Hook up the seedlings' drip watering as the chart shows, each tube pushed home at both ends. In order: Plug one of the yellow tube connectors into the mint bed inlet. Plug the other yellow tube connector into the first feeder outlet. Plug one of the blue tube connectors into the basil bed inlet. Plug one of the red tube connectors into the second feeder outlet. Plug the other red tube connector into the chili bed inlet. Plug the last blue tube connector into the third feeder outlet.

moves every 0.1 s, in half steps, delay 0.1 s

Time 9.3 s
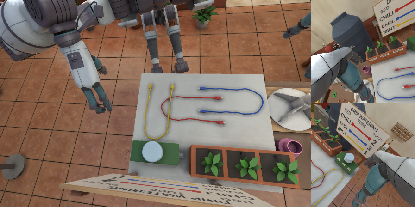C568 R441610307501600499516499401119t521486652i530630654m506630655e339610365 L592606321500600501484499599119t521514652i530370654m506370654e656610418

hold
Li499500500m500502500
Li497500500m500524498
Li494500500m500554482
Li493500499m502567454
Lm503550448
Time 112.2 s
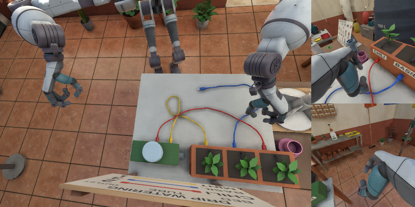C568 R395636308541581458422507438013t524535633i526582635m509554593e317621429 L585674291480594472413496549013t524466633i526418635m509446592e633598413

L453504568491540505500
L451504570491540507500
L451504570491538509500
L451506568491538509500
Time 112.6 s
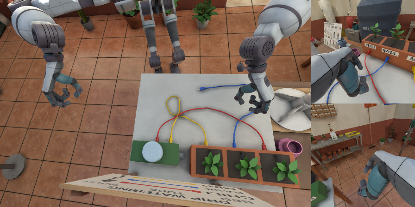C568 R395636308541581458422507438013t524535633i526582635m509554593e317621429 L575674306469591473429497571013t524466633i526418635m509446593e642604427

L451506568493540509500e530520565
L451504568493540509500e526518563
L451502568493538509500e522520558
L451508568495538510500e521524554
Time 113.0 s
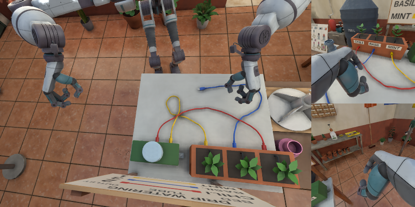C568 R395636308541581458422507438013t524535633i526582635m509554593e317621429 L564675320458588478451499587013t524466633i526418635m509446593e649609440

L451514566495540512500e517524550
L454530562497538512500e514526542
L458546558497534510500e511526531
L465556547497528508500e506526519
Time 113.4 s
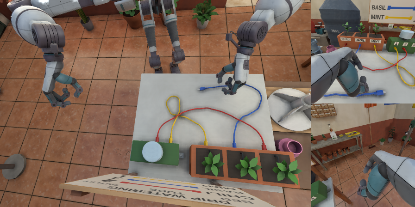C568 R395636308541581458422507438013t524535633i526582635m509554593e317621429 L554679333448584487475500597013t524466633i526418635m509446593e652613450

L474554536497522508500e503520512
L484546525499514506500
L490528515502508504500
L493512505
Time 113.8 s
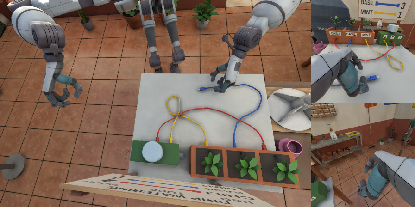C568 R395636308541581458422507438013t524535633i526582635m509554593e317621429 L549688341444582493489501599013t524466633i526418635m509446593e653618453

hold
hold
hold
L496504500
L488510499
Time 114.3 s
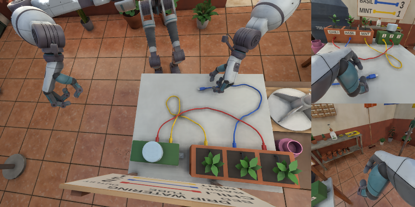C568 R395636308541581458422507438013t524535633i526582635m509554593e317621429 L548689341443582494490500599013t524466633i526418635m509446593e653618453

L476518498
L470526497
L472532497
L478534498
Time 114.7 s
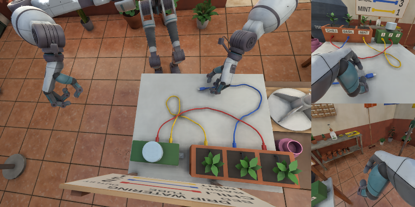C568 R395636308541581458422507438013t524535633i526582635m509554593e317621429 L544693341443582494490500599013t524466633i526418635m509446593e652619448

L488530497
L494526499
L498516500e499504494
L498510500e499498494
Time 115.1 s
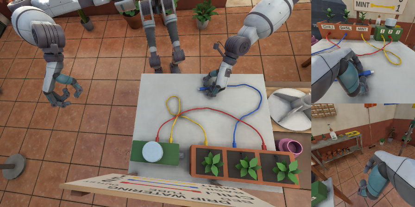C568 R395636308541581458422507438013t524535633i526582635m509554593e317621429 L541699340443582494490500599013t524466633i526418635m509446593e651623444

hold
hold
hold
hold
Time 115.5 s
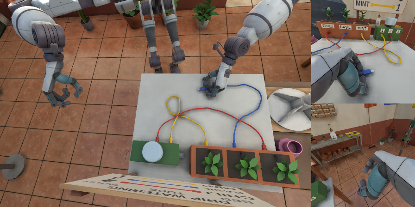C568 R395636308541581458422507438013t524535633i526582635m509554593e317622429 L541700340443582494490500599013t525465633i526418635m509446593e651622444

hold
Lt499499501i500502500
L500504500t500496501i501505500
hold
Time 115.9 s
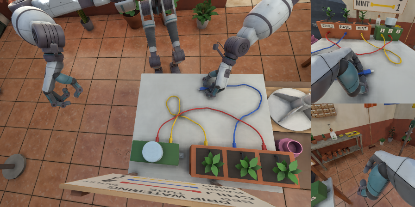C568 R395636308541581458422507438013t524535633i526582635m509554593e317622429 L541700340443582494490500599012t525465633i526419635m509446593e651622444

Li501505500
Lt499498500i500505500
Lt499498500i500505500
Lt499498500i500505500
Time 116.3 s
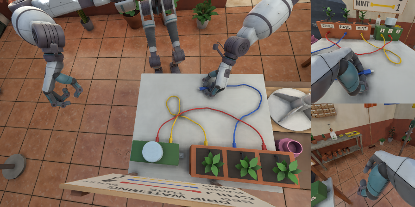C568 R395636308541581458422507438013t524535633i526582635m509554593e317622429 L541700340443582494490500599006t525462633i527425635m509446593e651622444

Lt499497500i501505500
Lt499496500i501505500
Lt499496500i501505500
Lt499500500i500501500
